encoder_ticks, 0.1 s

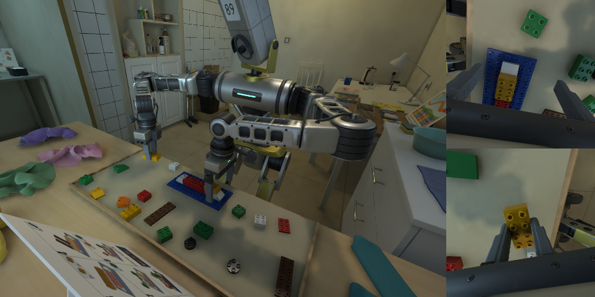R joints 74 74 -80 126 -97 88 -54, 341 -288 61, 0 0 -100, -96 -27 0, 30. L joints 92 27 -96 112 -90 84 -5, 373 58 79, 0 0 -100, 100 1 0, 110. Torso joints 313. Base. Camera 802 302 493, -76 -43 -49, -51 86 5
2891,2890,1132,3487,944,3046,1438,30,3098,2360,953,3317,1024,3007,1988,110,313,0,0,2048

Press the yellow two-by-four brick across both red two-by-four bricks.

2917,2780,1136,3502,953,3088,1598,0,3100,2459,946,3310,1023,3006,1900,110,313,0,0,2048
